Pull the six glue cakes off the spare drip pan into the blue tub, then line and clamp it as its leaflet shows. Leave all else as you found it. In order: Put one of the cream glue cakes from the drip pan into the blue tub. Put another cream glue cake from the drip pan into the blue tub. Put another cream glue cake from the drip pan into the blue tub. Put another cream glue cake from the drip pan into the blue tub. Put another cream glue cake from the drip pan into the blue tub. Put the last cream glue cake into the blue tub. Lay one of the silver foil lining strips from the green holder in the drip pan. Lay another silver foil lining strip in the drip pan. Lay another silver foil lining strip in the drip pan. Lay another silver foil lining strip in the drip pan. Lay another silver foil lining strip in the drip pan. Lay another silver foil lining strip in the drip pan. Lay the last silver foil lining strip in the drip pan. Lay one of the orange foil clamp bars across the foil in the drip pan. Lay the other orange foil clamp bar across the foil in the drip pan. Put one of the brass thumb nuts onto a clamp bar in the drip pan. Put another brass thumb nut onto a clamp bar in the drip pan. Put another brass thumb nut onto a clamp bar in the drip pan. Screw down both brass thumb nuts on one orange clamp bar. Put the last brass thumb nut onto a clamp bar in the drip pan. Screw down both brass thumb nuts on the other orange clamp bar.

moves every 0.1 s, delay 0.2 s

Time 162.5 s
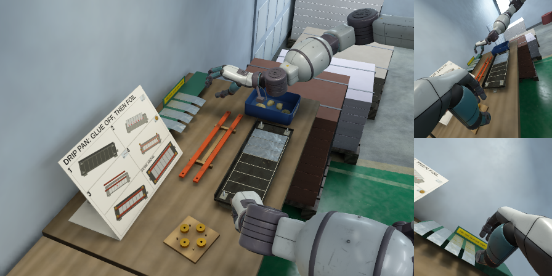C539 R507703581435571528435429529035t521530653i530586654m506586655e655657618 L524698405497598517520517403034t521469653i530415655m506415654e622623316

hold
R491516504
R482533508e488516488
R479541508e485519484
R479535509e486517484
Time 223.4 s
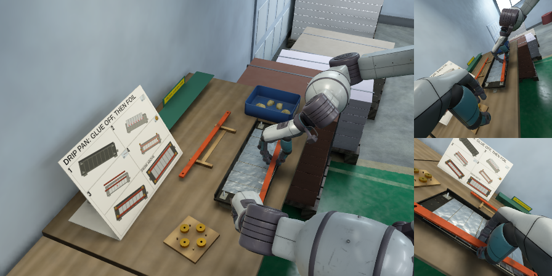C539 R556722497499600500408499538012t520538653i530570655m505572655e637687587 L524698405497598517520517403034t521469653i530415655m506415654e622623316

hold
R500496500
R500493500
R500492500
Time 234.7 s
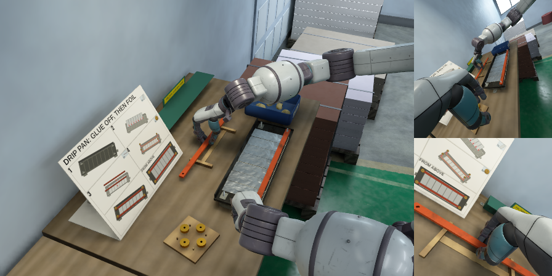C539 R499730536500600500410500544012t521537653i530569655m506570655e625678579 L524698405497598517520517403034t521469653i530415655m506415654e621623316

R500480500e497488504
R502462499e497483507
R510459495e500485510
R520470491e505492512
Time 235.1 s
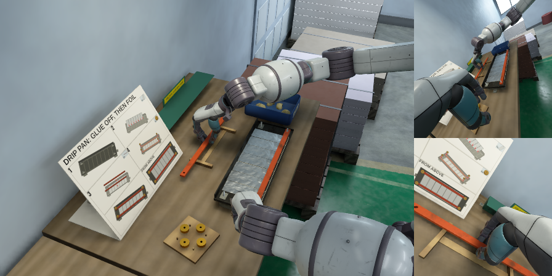C539 R499727536500600500410500544012t521537653i530569655m506570655e625675580 L524698405497598517520517403034t521469653i530415655m506415654e622623316

R533485485500500500500e511502515
R540495480501500502500e515508516
R540502476503499506500e516513513
R534501473505499510500e514513509
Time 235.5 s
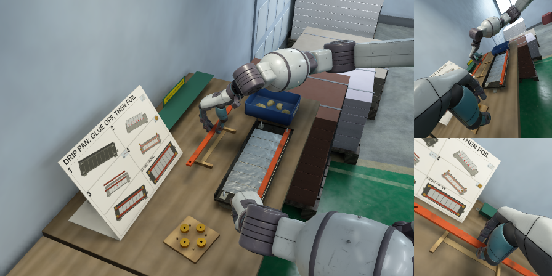C539 R507714532498600500410499544012t521537653i530569655m506570655e627672585 L524698405497598517520517404034t521469653i530415655m506415654e622623316

R529502471507499513500e510513504
R526503469507498515500e507515500
R524503470507498515500e506515497
R523504473506499513500e504513495
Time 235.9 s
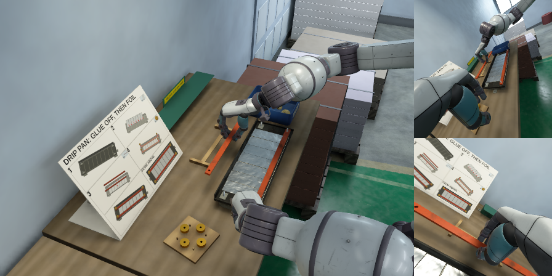C539 R522714521483598507411482542012t521537653i530569655m506570655e633678590 L524698405497598517520517403034t521469653i530415655m506415654e621623316

R521507478504499507500e502511494
R519510483e502510494
R511507490500500500500e501506496
hold
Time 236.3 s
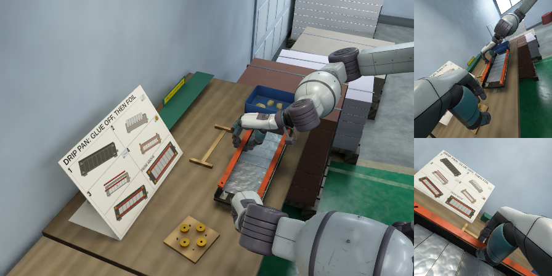C539 R531716510466593515415462538012t521536653i530569655m506570655e635684588 L524698405497598517520517403034t521469653i530415655m506415654e621623316

hold
hold
hold
R498502500501502500500
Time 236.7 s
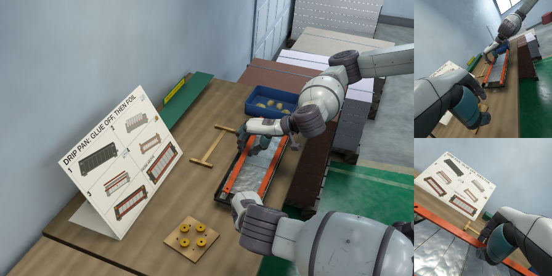C539 R533718507465593515415462538012t521536653i530569655m506570655e636685587 L524698405497598517520517403034t521469653i530415655m506415654e621623316

R497504500502503501500
R497505500
R498504501500501500500
R500503501
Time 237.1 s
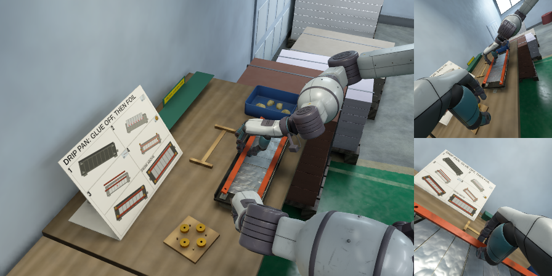C539 R533719507465592517416461539012t521536653i530569655m506570655e635686586 L524698405497599517520517403034t521469653i530415655m506415654e622623316

R503503500
R504503499
R504501498t503523493i499487495
R501501499
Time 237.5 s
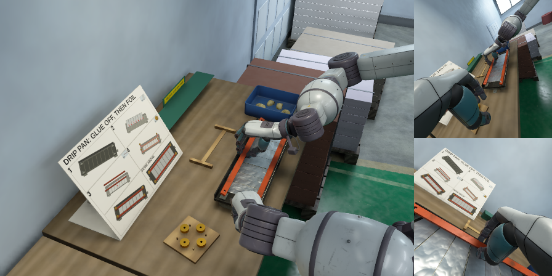C539 R533720508466592517417461540012t521536653i530569655m506570655e635687585 L524698405497598517520517403034t521469653i530415655m506415654e622623316

R498501501
R496501502
R496501502
R499501501
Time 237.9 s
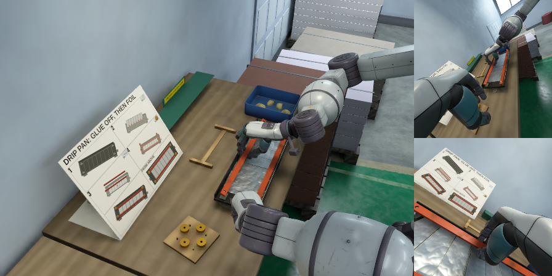C539 R533721507465592517417461540012t521537653i530569655m506570655e636687585 L524698405497598517520517403034t521469653i530415655m506415654e622623316

R501500500
hold
R502500499
R501500499
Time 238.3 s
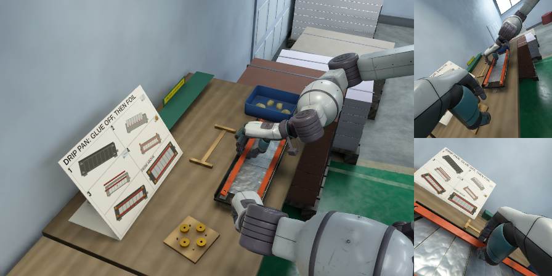C539 R533721508465592517417461540012t521537653i530569655m506570655e636687585 L524698405497598517520517403034t521469653i530415655m506415654e622623316

hold
R500500500
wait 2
Rt502511497i499493497m500496498
Rt500499500i500499500m500499500
Ri500501500m500501500
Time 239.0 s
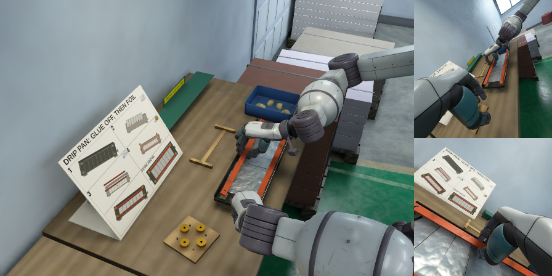C539 R533721508465592517417461540012t521537653i530569655m506570655e636688585 L524698405497598517520517403034t521469653i530415655m506415654e622623316

hold
Rt500500499i500502500m500501500
Rt500499500i500502500m500502500
Rt500496500i500506500m500506500
Rt500493500i500514500m500512499
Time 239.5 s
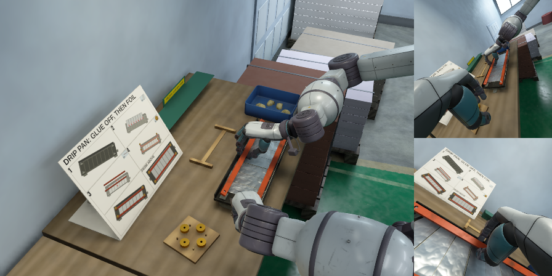C539 R533721507465592517417461540016t521535653i530570655m506572655e636687585 L524698405497598517520517403034t521469653i530415655m506415654e622623316

Ri500519500m500514499
Rt500497500i499519500m500514499
Rt500501500i499511500m500506500
Rt500502500i500498500m500499501
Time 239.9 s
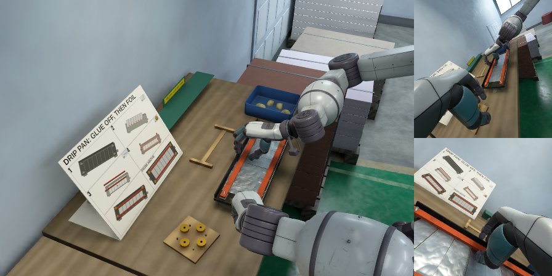C539 R533721507465592517417461540036t521528653i530584654m506584654e636688585 L524698405497598517520517403034t521469653i530415655m506415654e622623316

Rt500502500i500494501m500496501
Rt500502500
Rt500501500
Rt500501500
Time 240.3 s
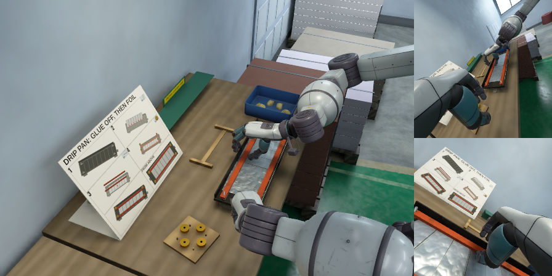C539 R533721508466592517417461540035t521530653i530586655m506585655e636688585 L524698405497598517520517403034t521469653i530415655m506415654e621623316

Rt500501500
R501499500
R502498499
R502498499e498496501
R501494499
R501487500
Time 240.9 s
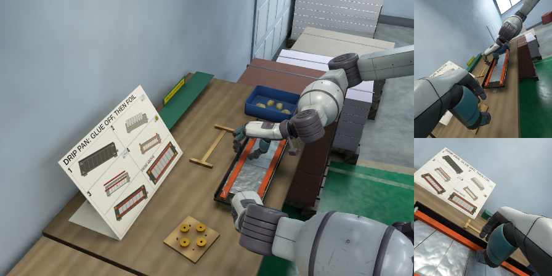C539 R533721507465592517417461540033t521531653i529584655m506585654e636688585 L524698405497598517520517403034t521469653i530415655m506415654e621623316

R501487500
R501493500
hold
hold
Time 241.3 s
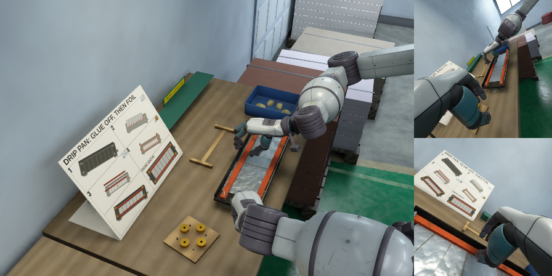C539 R534717507465592517417461540033t521531653i529584655m506585654e635685586 L524698405497598517520517403034t521469653i530415655m506415654e622623316

hold
R503483503500498499500t500499500i500501500m500501500 L485504510498495499500t500499500i500501500m500501500
R507467508500496498500e501481515 L470509519497489499500
R514472518500491495500e511477529 L465514523496486498500
R522487525500486492500e525481540 L464513523495485498500
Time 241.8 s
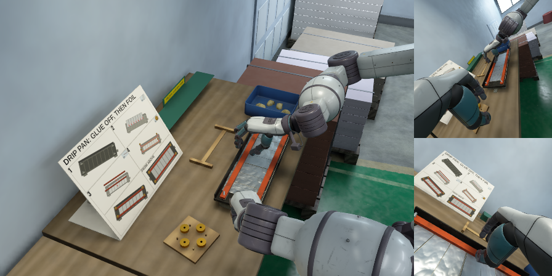C539 R535714507466592517416462539033t521531653i529585655m506585654e635684587 L522698407497599516522516404034t522469653i530415655m506415654e620628316

R527493530500484490500e533483544 L465513525495484498500e474546524
R528491530499484490500e535480542 L465511525494484499500
R528492529499484490500e537478540 L466512524494484499500
R528494529499484490500e538478538 L465514522495484499500
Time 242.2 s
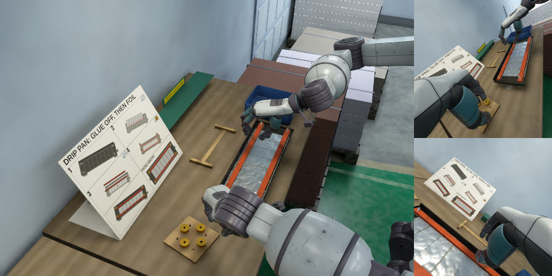C539 R543705516472595512407470523034t521531653i530585655m506586655e643676602 L507705416499600509543509410032t522468653i530416655m506416654e610654325

R527494529499484490500e538477535 L465517520496486500500
R527493529499483490500 L465521519496490500500
R527492529499483490500 L466526514497494501500
R527493529498484490500 L469529510
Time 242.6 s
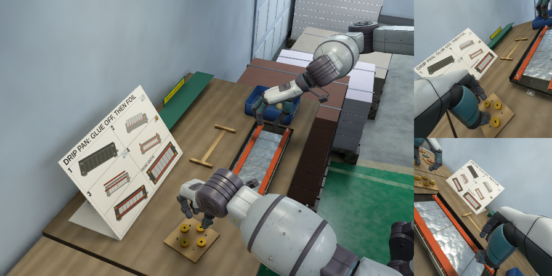C539 R556702528483598507401483500035t521531653i529585655m506586655e659666618 L492711426500600502562502422032t522468653i530416655m506416654e598667338

R527494528499484490500 L480520505
R527493528499484490500 L493507502500500501500
R527492528499484489500e528478515
R526493526499485490500e525481512
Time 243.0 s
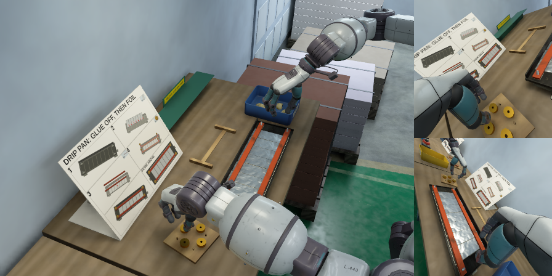C539 R568699540496600504403497475035t521531653i529585655m506586655e675657628 L480722430501600500566500425032t522468653i530416655m506416654e591675350

R515496517499490494500
L499501500
hold
hold
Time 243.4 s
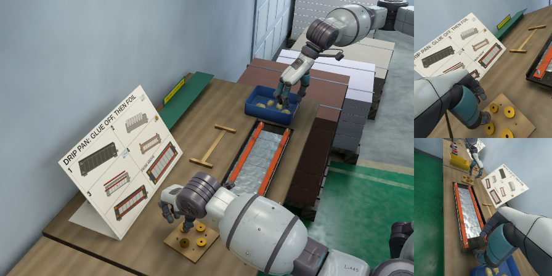C539 R579696550506600504410507456035t521531653i529585655m506586655e686650633 L481721430500600500566500425032t522468653i530416655m506416654e591675350

R501500500
hold
hold
L500499500
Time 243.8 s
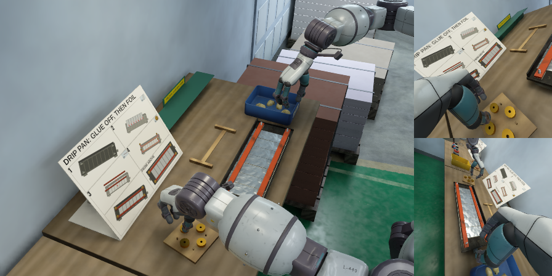C539 R579697550507600504411508456035t521531653i529585655m506586655e685650633 L480722430500600500566500425032t522468653i530416655m506416654e591675350

hold
hold
hold
hold
